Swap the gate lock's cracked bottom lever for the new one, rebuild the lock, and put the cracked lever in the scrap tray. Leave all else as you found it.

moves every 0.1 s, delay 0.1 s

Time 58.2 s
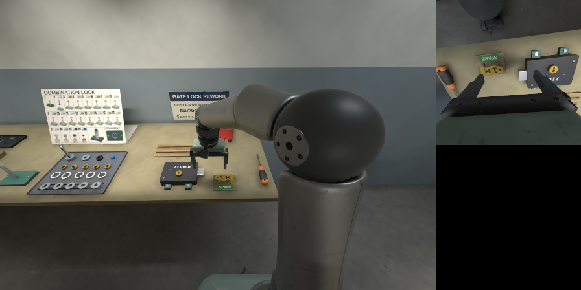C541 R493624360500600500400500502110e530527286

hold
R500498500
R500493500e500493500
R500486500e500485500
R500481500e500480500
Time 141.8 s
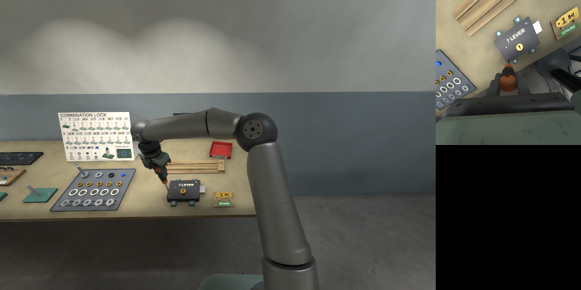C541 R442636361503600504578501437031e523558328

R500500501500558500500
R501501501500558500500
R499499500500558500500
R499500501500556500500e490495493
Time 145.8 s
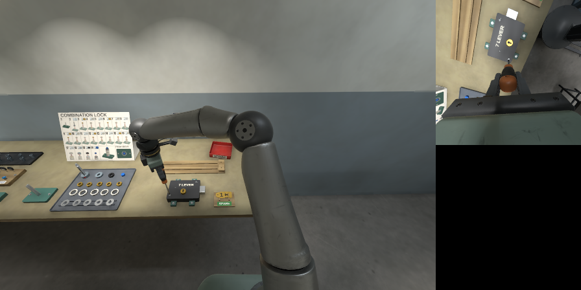C541 R441636361504600502532501405031e520556326

R500500501500559500500
R501500501500559500500
R501500501500559500500e493495492
R500499500500558500500
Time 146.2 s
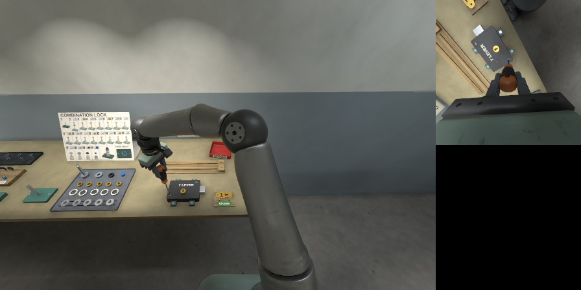C541 R442636362504600498446500416031e515552321

R501499500500558500500
R501500500500558500500
R501500501500559500500
R501500500500559500500e496493490
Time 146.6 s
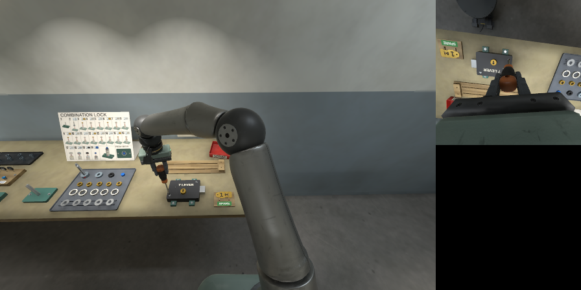C541 R442636362500600495400500501031e512548315

R501500499500558499500
R501500499500558499500
R500499499500559500500
R501499499501559500500
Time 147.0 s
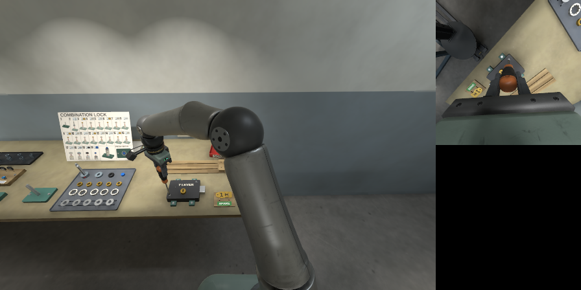C541 R442636361497600496429501571031e510546311

R501500500501559500500
R500500499500558500500e493494488
R500501499500556500500
R500506499500543500500
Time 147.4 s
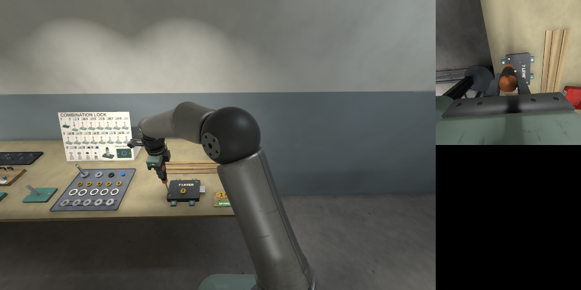C541 R443636361495600500521501598031e505542304

R499509499500522500500
R500507500500488500500
R501505500500457500500
R501505501499443500500
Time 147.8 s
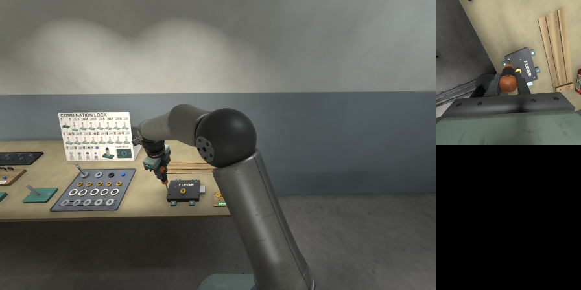C541 R442638361495600501521500598031e504542303

R500505501499440499500e511509520
R500505501499440499500
R500505501499440500500
R500505501499440500500
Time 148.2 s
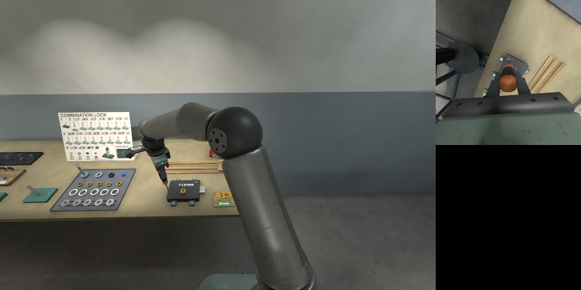C541 R442638362497600497438501578031e509545310

R499505501499439500500
R500505500499439500500
R500505500499440500500e508511515
R499504500499440500500e508511515
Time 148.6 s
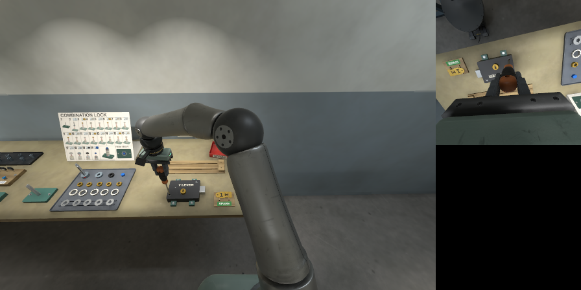C541 R442638362501600496400501499031e511549316

R499504500499440500500e508511514
R500504500499440500500
R500504499499440500500
R500504499499439500500
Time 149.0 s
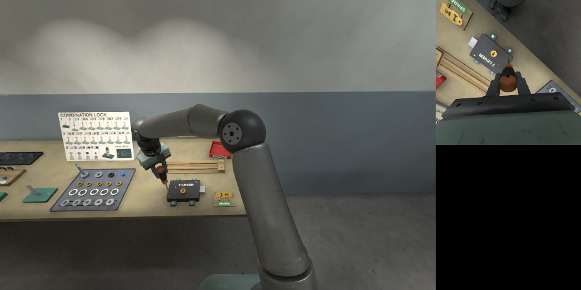C541 R441638362505600499447501415031e515553322

R500504499499439500500
R500504499499440500500e512510514
R501504499499440500500e514511514
R501504500498440500500e514511513
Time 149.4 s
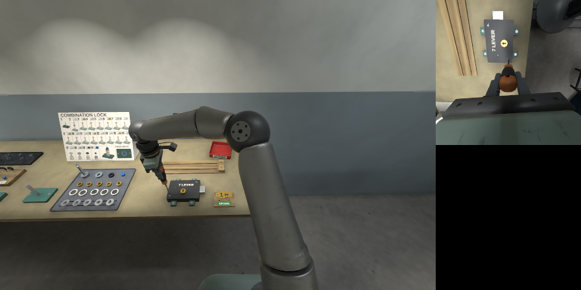C541 R441638361505600503534501406031e519556326

R501504500499440500500e514512513
R501504499499440500500e514513513
R502503500499440500500e515514514
R502503500499440500500
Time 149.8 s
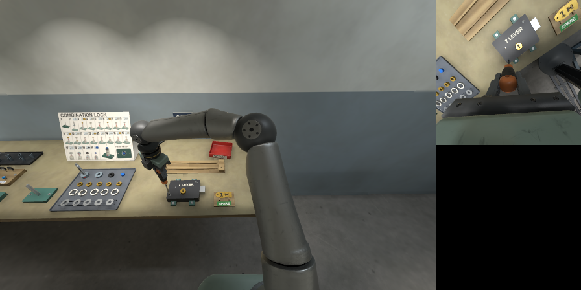C541 R442638361501600505595501467031e525560331

R502503501499440500500
R501503501499440500500e512519515
R501503501499439500500
R502503501499440500500e511522514
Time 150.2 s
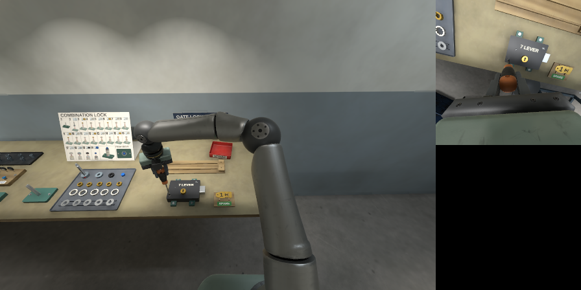C541 R442638361498600504590500544031e529565335

R502503501499444500500
R501503501499465500500
R501503501500487500500
hold
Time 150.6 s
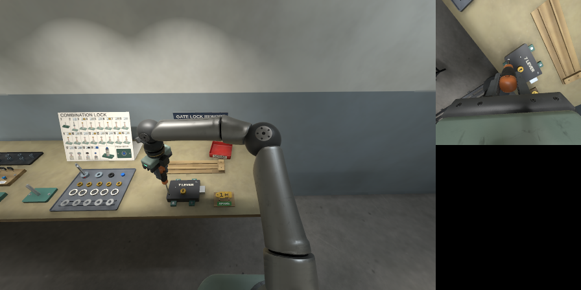C541 R442638361496600502546500589031e533572339

R501503501499499500500
R500503501
hold
R500502500
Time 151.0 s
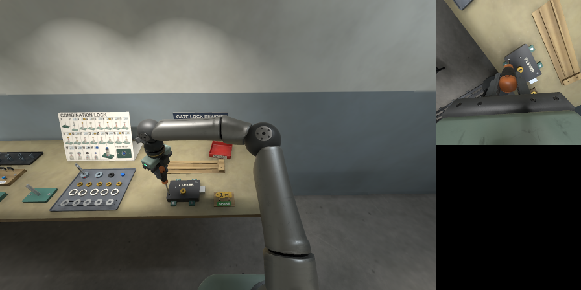C541 R442638361496600502545500589031e532572339

R501497500
R501492500
R500488500
R502488502500501500500
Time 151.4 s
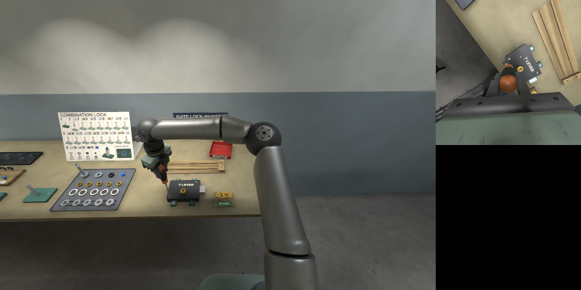C541 R442635361495600501545501589031e533571338

R508489506500510499500e504495498
R517490510499522498500e507493497
R528492517497534497500
R537493523496543496500
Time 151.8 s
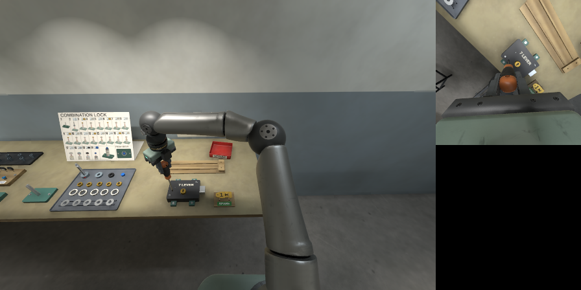C541 R450631365499600500570501571031e536568337

R543496527495547496500
R545500528495548497500e523495496
R549502527494548498500
R553502526494548499500
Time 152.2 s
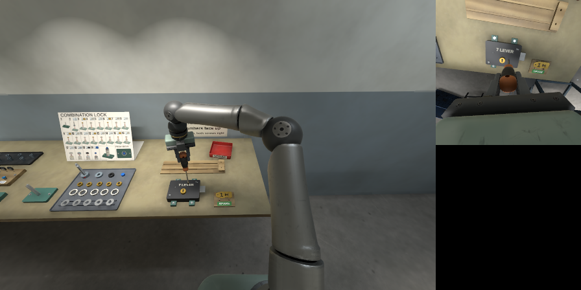C541 R467630376500600493599501515031e543565335

R555502524494548500500
R557502522495548502500
R559503518495549503500e542493484
R560503514495548504500
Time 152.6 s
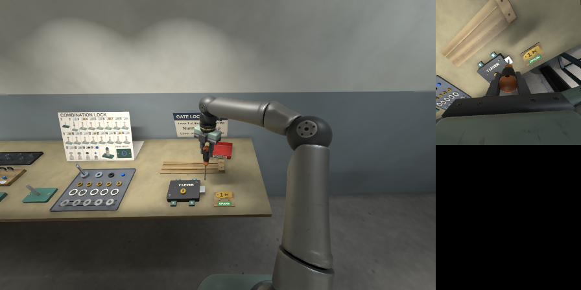C541 R492631386490599487583501444031e558562330

R560503510496548504500
R559502506497548505500
R556502502498548505500
R554503500499548505500
